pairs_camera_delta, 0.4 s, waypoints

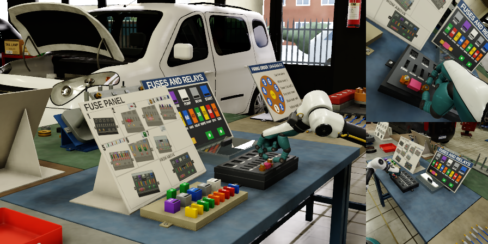R 259 118 1489, -12 95 27, -77 -26 58, 8, tips 16 30 107, 18 61 109, 6 45 62, -10 43 56, -22 42 51. Base. Camera 457, 1 -98 -19

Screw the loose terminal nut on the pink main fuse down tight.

position x=-2 y=+0 z=+0 rotation rx=+0.1 ry=-44.6 rz=-8.2 grip=+1 thumb thumb_x=+1 thumb_y=+1 thumb_z=+0 index index_x=+0 index_y=+4 index_z=+0 middle middle_x=+0 middle_y=-1 middle_z=+6 ring ring_x=+0 ring_y=-2 ring_z=+6 little little_x=+1 little_y=-2 little_z=+5
